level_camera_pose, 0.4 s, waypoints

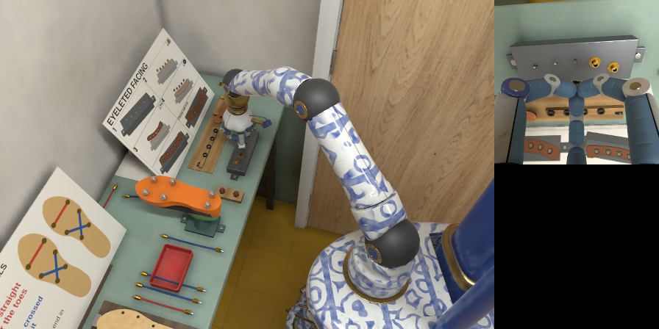R -57 1107 889, -1 100 1, -77 0 -64, 3, tips 0 -9 132, 8 4 132, -8 5 132. Base. Camera 1178, -2 81 58, 100 3 0
R486777472499600501423500436003t500500500i500500500m500500500 B500500500

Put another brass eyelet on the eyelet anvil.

R486778473500600500423500436000t500504498i495497496m504496497
